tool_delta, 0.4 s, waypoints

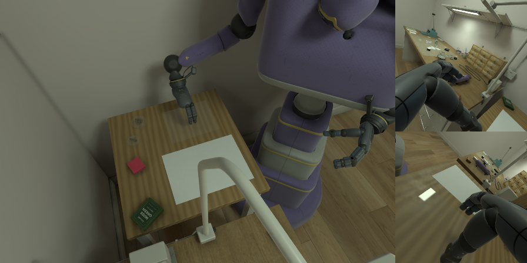R -72 785 679, -1 100 0, 34 0 -94, 83, tips 17 -11 104, 26 92 107, 7 92 107. L 354 614 382, -90 44 0, 1 2 100, 83, tips 17 11 104, 26 -92 107, 7 -92 107. Camera 849, -4 81 59, 100 4 0

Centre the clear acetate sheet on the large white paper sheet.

R500500500500500500500 L424502537500500500500
